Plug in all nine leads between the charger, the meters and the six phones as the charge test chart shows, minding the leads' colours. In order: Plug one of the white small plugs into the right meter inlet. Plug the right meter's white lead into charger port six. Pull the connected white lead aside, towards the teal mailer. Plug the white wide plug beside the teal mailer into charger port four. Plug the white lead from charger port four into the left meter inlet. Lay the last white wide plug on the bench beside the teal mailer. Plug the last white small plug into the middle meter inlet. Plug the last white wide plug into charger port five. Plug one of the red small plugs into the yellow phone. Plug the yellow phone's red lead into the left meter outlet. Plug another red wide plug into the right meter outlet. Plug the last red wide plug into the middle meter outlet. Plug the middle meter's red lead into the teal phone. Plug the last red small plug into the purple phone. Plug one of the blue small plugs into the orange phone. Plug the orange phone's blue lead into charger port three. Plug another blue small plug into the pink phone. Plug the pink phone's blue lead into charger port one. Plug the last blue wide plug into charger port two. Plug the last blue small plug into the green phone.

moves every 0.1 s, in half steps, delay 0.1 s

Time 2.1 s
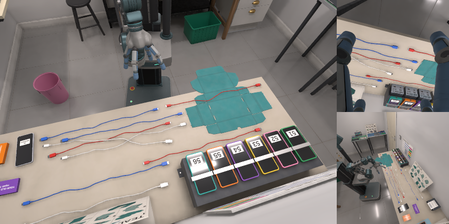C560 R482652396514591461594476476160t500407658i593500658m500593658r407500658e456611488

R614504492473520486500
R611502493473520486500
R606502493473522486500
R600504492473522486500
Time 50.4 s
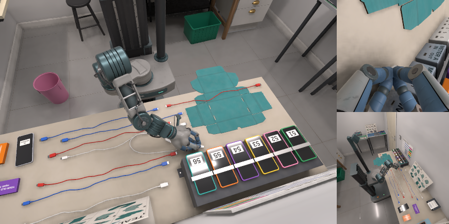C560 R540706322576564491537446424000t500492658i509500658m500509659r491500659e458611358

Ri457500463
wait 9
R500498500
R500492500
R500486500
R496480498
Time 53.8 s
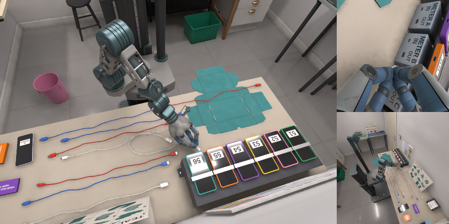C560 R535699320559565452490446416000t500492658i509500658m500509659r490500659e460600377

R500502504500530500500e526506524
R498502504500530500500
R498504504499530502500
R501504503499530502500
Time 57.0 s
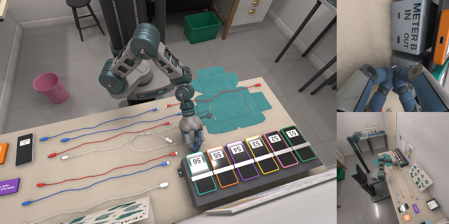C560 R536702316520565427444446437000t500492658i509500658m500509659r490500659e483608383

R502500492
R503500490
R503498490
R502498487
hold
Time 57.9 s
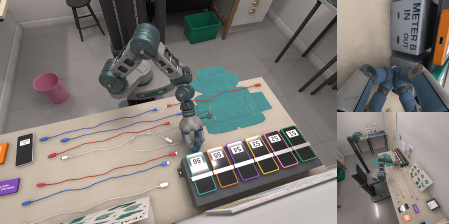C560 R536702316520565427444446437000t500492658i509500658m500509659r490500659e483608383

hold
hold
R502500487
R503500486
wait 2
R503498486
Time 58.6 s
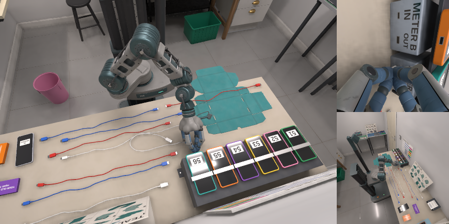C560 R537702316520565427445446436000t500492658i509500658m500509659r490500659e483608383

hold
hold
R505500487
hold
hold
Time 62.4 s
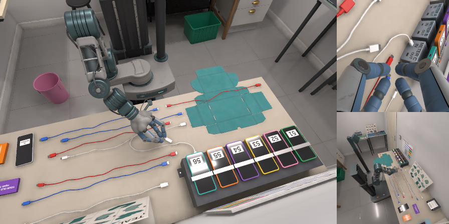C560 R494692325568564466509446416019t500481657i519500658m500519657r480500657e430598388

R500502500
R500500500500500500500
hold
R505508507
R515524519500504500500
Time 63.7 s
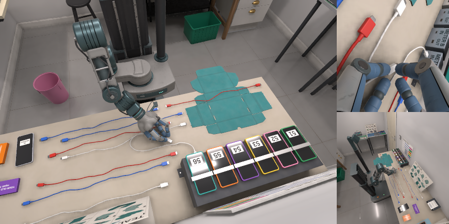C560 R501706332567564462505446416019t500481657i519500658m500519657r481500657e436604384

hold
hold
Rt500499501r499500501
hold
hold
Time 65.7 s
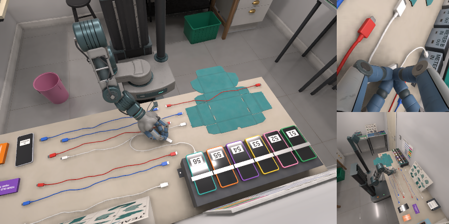C560 R501706332567564463505446416006t500487655i511500655m500512655r489500655e436603384

Rt500497501i505500502m500504502r495500502
hold
Rt500500501m500501501
Ri501500501r499500501
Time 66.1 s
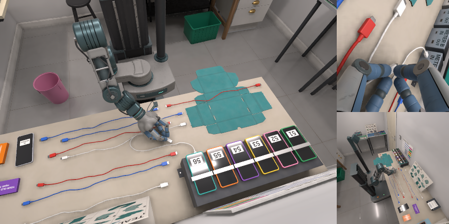C560 R501706332567564463505446416015t500483657i516500657m500517657r484500657e436603384

R500504500
R500506500
hold
hold
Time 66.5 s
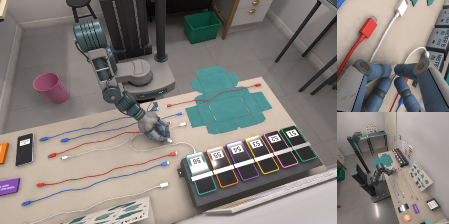C560 R501707332567564463505446416014t500483657i517500658m500516657r484500658e436604383

Rt500505500i495500500m500496500r505500500
hold
Rt500505500i494500500m500496500r505500500
Rt500505500i494500500m500495500r506500500
Rt500505500i494500500m500495500r506500500
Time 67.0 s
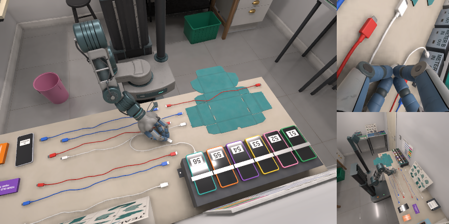C560 R501707332567564463505446416006t500488658i512500658m500513657r488500658e436604383

Rt500506500i494500499m500495500r507500499
Rm500493499
Rt500511494i483500491m500485492r516500491
Rt500516491i475500486m500478487r523500487
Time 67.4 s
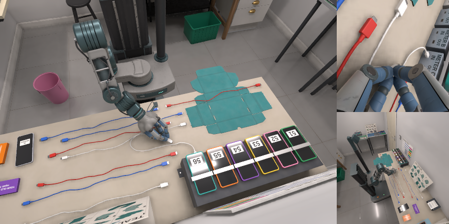C560 R501706332567564463505446416002t500491659i512500660m500511659r490500659e436604384

Rt500514492i477500487m500479488r521500488
Rt500517490i474500484m500476485r525500485
hold
Ri474500484r525500484
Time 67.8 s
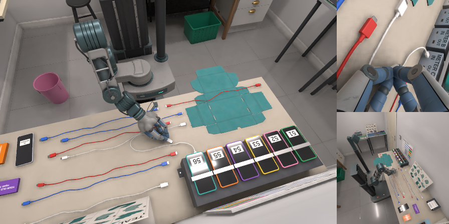C560 R501706332567564463505446416000t500491659i510500659m500510659r491500659e436604384

Ri473500483m500475484r526500483
Rt500518489i472500482
Rt500519489i471500482m500474483r528500482
hold
Rt500517490i474500484m500477485r525500484
Rt500515492i478500487m500480488r522500487
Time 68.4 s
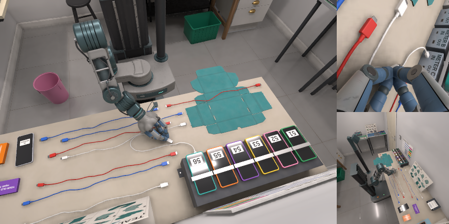C560 R501706332567564463505446416000t500491659i510500660m500510659r491500659e436604384

hold
Ri477500486
Rt500517490i474500483m500477485r525500484
Ri474500484
hold
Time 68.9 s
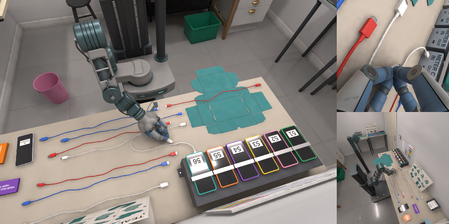C560 R501706332567564463505446416000t500491659i510500660m500510659r491500659e436604384

hold
Rt500514491i477500485m500479487r522500486
Rt500506495i489500492m500490493r510500492
Rt500496498i502500497m500502498r497500497
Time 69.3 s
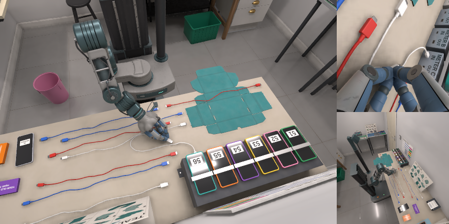C560 R501706332567564463505446416000t500491658i510500660m500510659r491500659e436604384

Rt500493499i506500498m500506499r493500499
hold
Rr496500500
Ri502500500
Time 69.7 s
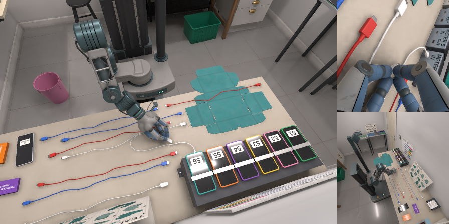C560 R501707332567564463505446416012t500485657i515500657m500515657r485500658e436604383

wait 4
R501500498
hold
hold
Rt500505500i495500500m500495500r505500500
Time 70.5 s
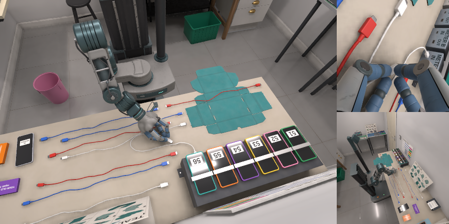C560 R501707332567564463505446416013t500484657i516500657m500516658r484500657e436604383

hold
Ri495500500m500495500r505500500
Rt500505500i495500500m500495500r505500500
Rt500505500i494500500m500494500r506500500
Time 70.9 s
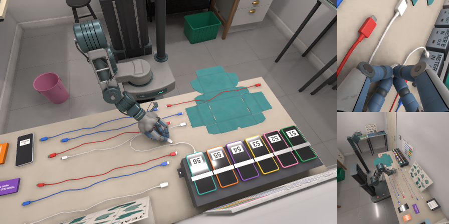C560 R501707332567564463505446416005t500488658i512500658m500512658r488500658e436604383

Rt500506499i494500499m500494499r506500499
Rt500507496i489500494m500489494r511500494
Rt500517490i474500484m500474484r525500484
hold
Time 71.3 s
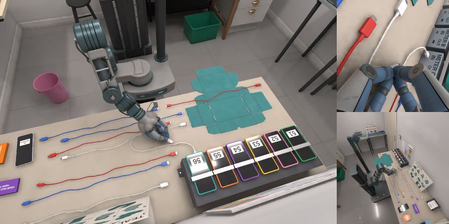C560 R501707332567564463505446416000t500491658i510500659m500510659r491500658e436604383

Ri476500485m500476485r523500486
hold
Ri475500485m500475485r524500485
Rt500517490i474500484m500475484r525500484
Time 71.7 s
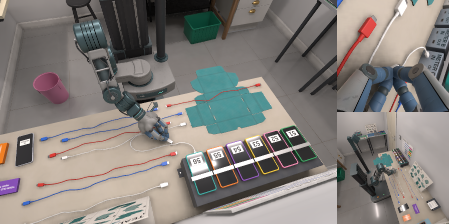C560 R501707332567564463505446416000t500491658i510500658m500510658r490500658e436604383

Ri474500483m500474483r526500483
hold
Rt500515492i477500486m500477486r523500486
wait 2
R500498500t500516491i476500485m500476485r524500485
R500496500i475500484m500475484
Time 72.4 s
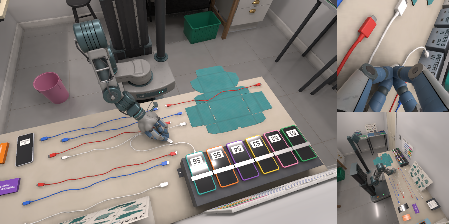C560 R501706332567564463505446416000t500491658i510500659m500510659r490500658e436604383

R500492500t500517490r525500484
R500488500t500520488i470500480m500471480r529500480
R496480500t500522486i467500476m500467476r533500476
R492472498t500525483i463500472m500464472r536500472
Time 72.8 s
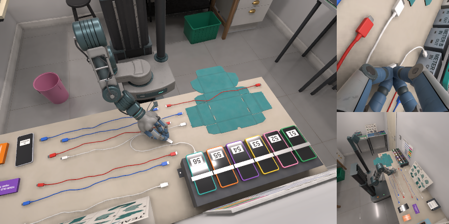C560 R500704332567564463505446416000t500491658i510500658m500509658r490500658e435602386

R484466496t500527481i460500468m500461468r540500468
R482468495t500529478i457500463m500458463r542500463
R488480496t500527481i461500467m500461467r539500467
R496492498t500521486i468500476m500468476r532500476
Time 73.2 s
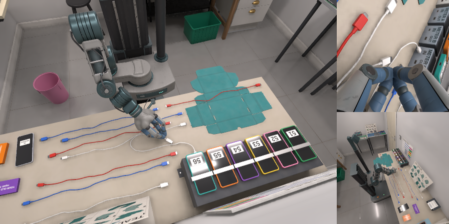C560 R497698331567564463505446416000t500492657i509500658m500509658r491500658e432600391

Rt500515490i476500483m500476483r524500483
Rt500509494i485500490m500485490r515500490
Rt500503498i494500496m500494496r506500496
Rt500501499i496500497m500496497r504500497
Rt500496499i502500498m500502498r498500498
Rt500490500i509500499m500509499r491500499
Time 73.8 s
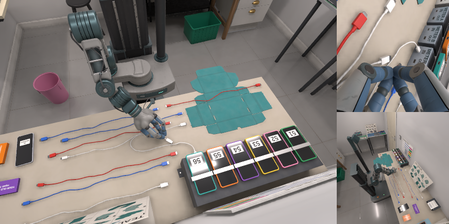C560 R497698331567564463505446416004t500489657i512500658m500511658r488500658e432600391

Rt500489500i511500500m500511500r489500500
Ri508500500m500509500
Rt500497500m500504500r496500500
hold
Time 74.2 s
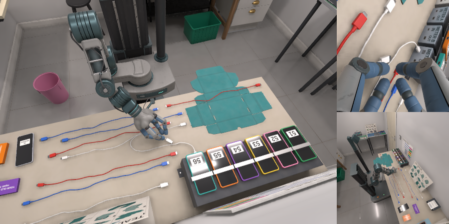C560 R497698331567564463505446416024t500478657i521500657m500521657r478500657e432600391

Rt500501500i499500500r501500500
R506510501m500499500
R514524503500502500500
R521534502500504500500t500501500r501500500
R518534500
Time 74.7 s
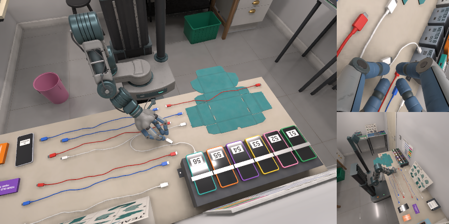C560 R499701331567564462504446416022t500479657i520500657m500520657r479500658e434601387

R511528501t500501500i499500500m500499500r501500500
R504520500
R502512501
hold
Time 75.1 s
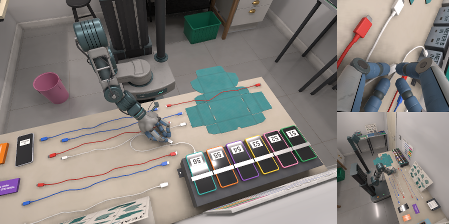C560 R501706331566564461503446416020t500480657i520500657m500520657r480500657e437603383

hold
R500502500
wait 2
R500498500t500499501
R500496500
R500496500
hold
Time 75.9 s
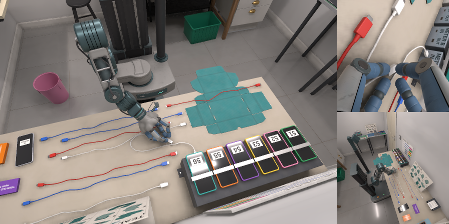C560 R501706331566564461503446416021t500480658i520500657m500520657r481500657e437603384

hold
Rt500502499i499500500m500499500r501500500
Rt500507497i491500496m500492496r509500496
Rt500503499i497500500m500497500r503500500
Rt500508497i489500495m500489495r511500495
Rt500499501i502500502m500501502r498500502
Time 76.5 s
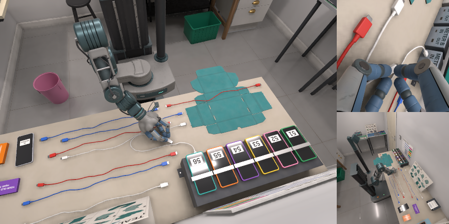C560 R501706331566564461503446416012t500484656i515500656m500515656r485500656e437603384

Rt500505498i492500496m500493496r508500496
Rt500497502i504500502m500504502r496500502
Ri504500502m500503502r496500502
hold
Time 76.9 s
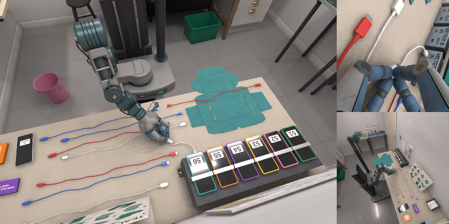C560 R501706331566564461503446416010t500485657i514500656m500514656r486500656e437603384

R500502500
R500506500
hold
hold
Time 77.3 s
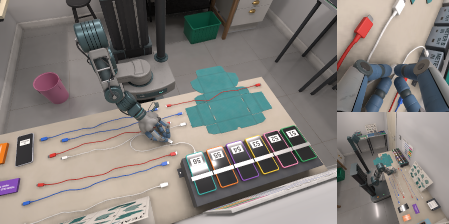C560 R501707331566564461503446416013t500484657i516500657m500516657r484500657e437603383

hold
Rt500505500i495500500m500495500r505500500
hold
Rt500505500i495500500m500495500r505500500
Rt500505500i495500500m500495500r505500500
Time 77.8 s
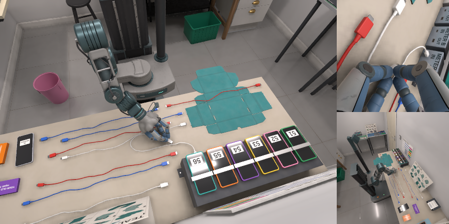C560 R501707331566564461503446416005t500488658i513500658m500512658r487500658e437603383

Rt500506500i495500500m500495500r506500500
Ri494500499m500494499r506500499
Rt500507496i490500495m500490495r510500495
Rt500517490i475500485m500475485r524500485
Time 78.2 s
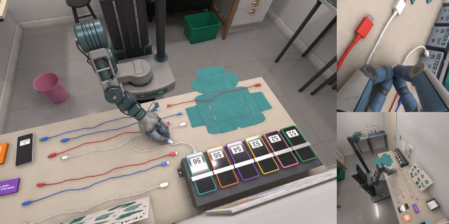C560 R501706331566564461503446416001t500491659i512500659m500511659r490500659e437603383

Rt500517489i474500484m500474484r525500484
Rt500516491i476500486m500476486r523500486
Rm500477486
hold
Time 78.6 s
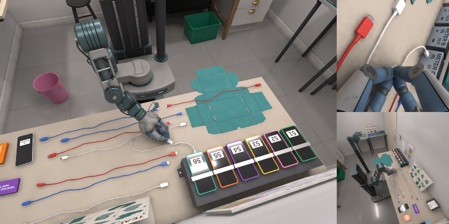C560 R501706331566564461503446416000t500492658i510500659m500509658r490500658e437603383

hold
Ri476500485r524500485
Rt500517490i475500484m500476484r525500484
Ri474500484m500475484
Rt500518489i474500483m500474483r526500483
Rt500519489i473500482m500473482r527500482
Ri472500482r528500482
Rt500520488i471500481m500472481r529500481
Ri471500480m500471480r529500480
Rt500521487i470500479m500470479r531500479
Rt500522486i469500478m500469478r531500478
R500498500i468500477r532500477
R500492500i467500477m500468477r533500477
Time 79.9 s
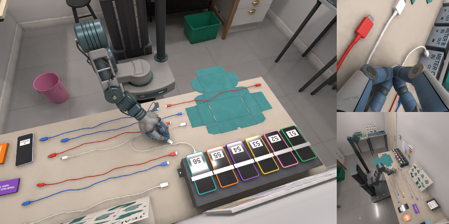C560 R501706331566564461503446416000t500492658i510500658m500509658r490500658e437603383

R498486499t500523485i467500476m500467476r534500476
R496478500i466500475r534500475
R490472497
R483468498
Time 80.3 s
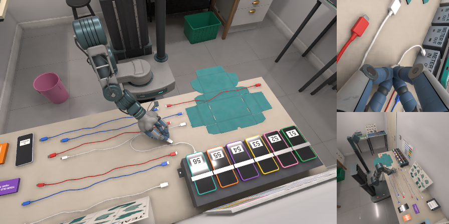C560 R500702331566564461503446416000t500492658i510500658m500509658r490500658e435601387

R481468497
R487478498
hold
hold
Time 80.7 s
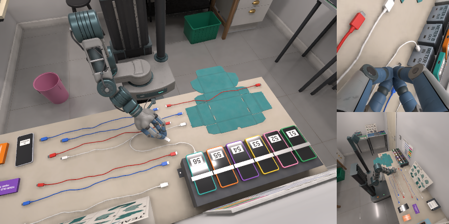C560 R498698331566564461503446416000t500492658i510500658m500509658r490500658e432599391

hold
hold
R522488505500494500500
R546476510500490500500
R569468515499486502500
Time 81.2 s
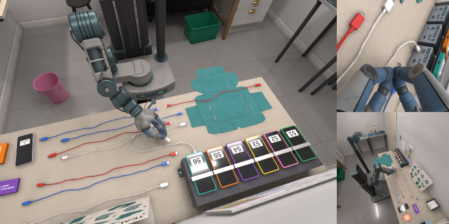C560 R501696331567564463506446416000t500492658i510500658m500509658r490500658e433599391

R582464519500484500500
R592466522500488500500
R597472522500490500500
R598482523e538504495
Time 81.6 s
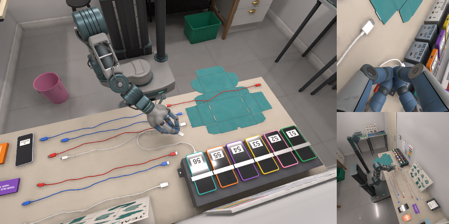C560 R518689335570564470514446417000t500492658i510500658m500509658r490500658e439597391

R599492521t500521487i469500479m500470479r531500479e547508492
R601498522500504500500t500517490i475500484m500475484r525500484
R602502520500508500500t500520488i471500480m500471480r529500480
R602506520498512499500t500523485i467500476m500468476r533500476
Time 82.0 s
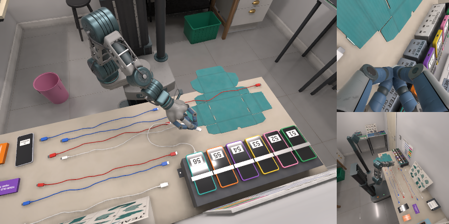C560 R539688340570565470514446417000t500492658i510500659m500509658r490500659e450599389

R601506522498514499500t500525483i463500472m500464472r537500472
R602506520498516499500t500528481i460500468m500461468r540500468e586512485
R600508519498518499500t500530478i458500464m500458464r543500464e591512488
R601512517500520500500r543500463e602520493
